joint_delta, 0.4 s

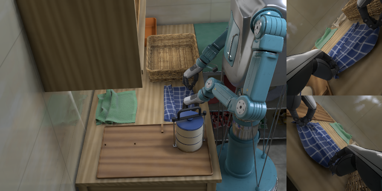R joints -7 26 -47 110 -18 -57 50, 293 -112 29, 2 1 -100, 98 17 2, 0, tips 16 43 123, 26 51 125, 3 51 125. L joints 17 33 -74 106 -14 -63 72, 308 96 24, 2 0 -100, -98 20 -2, 0, tips 14 -48 121, 22 -53 124, 4 -51 123. Torso joints 455. Base. Camera 434 1413 1221, 6 -78 -63, -100 -2 -7

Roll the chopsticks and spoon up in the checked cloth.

R520512510555558434465500t502521491i494486493m501493497 L513507512538541460477500t503486493i497512494m500503498
